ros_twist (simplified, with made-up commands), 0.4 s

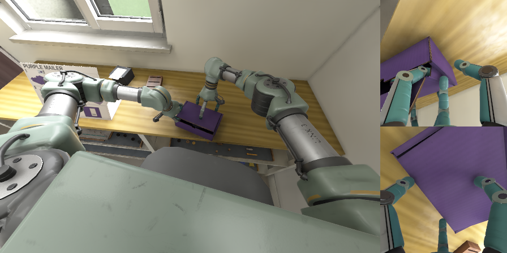R 552 54 91, -18 5 -98, -36 93 11, 121, tips 0 -67 147, 59 34 146, -62 33 147. L 487 204 86, 41 -8 -91, 14 99 -3, 31, tips 0 31 147, 11 -20 143, -14 -8 141. Base. Head 15 59. Camera 91 19 666, 49 13 -86, 26 -97 0

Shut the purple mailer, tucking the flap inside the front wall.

right_twist: {linear: {x: 0.000, y: 0.000, z: -0.001}, angular: {x: 0.00, y: 0.00, z: 0.00}}
right_gripper: {position: 0.107}
right_thumb: {thumb_x: 0.000, thumb_y: 0.017, thumb_z: 0.002}
right_index: {index_x: -0.010, index_y: -0.008, index_z: 0.001}
right_middle: {middle_x: 0.027, middle_y: -0.005, middle_z: 0.003}
left_twist: {linear: {x: -0.011, y: 0.012, z: 0.007}, angular: {x: 0.00, y: 0.00, z: 0.00}}
left_gripper: {position: 0.074}
left_thumb: {thumb_x: 0.000, thumb_y: 0.000, thumb_z: 0.000}
left_index: {index_x: 0.027, index_y: -0.014, index_z: 0.006}
left_middle: {middle_x: -0.032, middle_y: -0.022, middle_z: -0.004}
cmd_vel: {linear: {x: 0.001, y: 0.000}, angular: {z: 0.000}}
head: {pan: 0.00, tilt: 0.00}
